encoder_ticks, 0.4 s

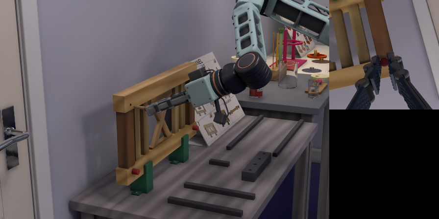R joints 1 64 74 125 47 -98 -56, 500 340 1037, 91 5 -42, -6 100 -1, 14. Torso joints 383. Base. Camera -190 1494 1419, 48 -83 -28, -87 -50 -2
2060,2779,2890,3468,2581,939,1409,14,383,0,0,2048

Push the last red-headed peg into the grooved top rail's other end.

2064,2777,2891,3465,2581,946,1405,0,383,0,0,2048
